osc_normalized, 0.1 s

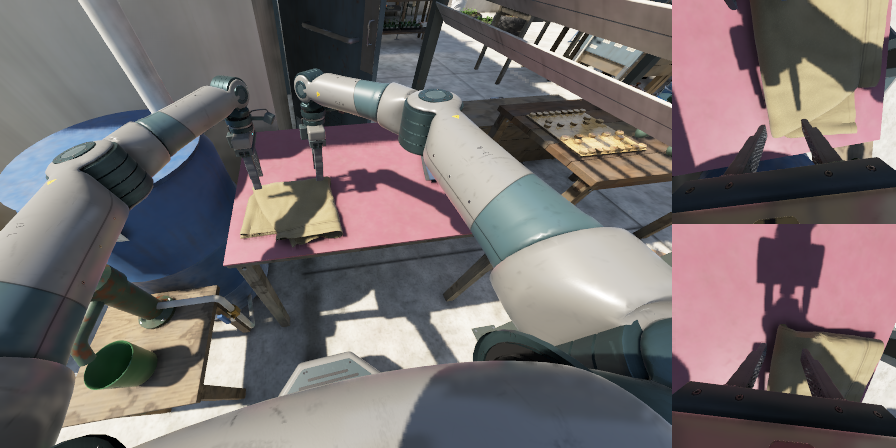R 751 -87 70, -12 0 -99, -99 2 12, 64. L 750 117 71, -12 0 -99, -99 3 12, 64. Base. Head -12 52. Camera 131 -16 574, 60 -13 -79, -21 -98 0

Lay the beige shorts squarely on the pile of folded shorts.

[0.000, 0.000, 0.000, 0.000, 0.000, 0.000, 0.01, 0.000, 0.000, 0.000, 0.000, 0.000, 0.000, 0.00, 0.000, 0.000, 0.000, 0.000, 0.000]
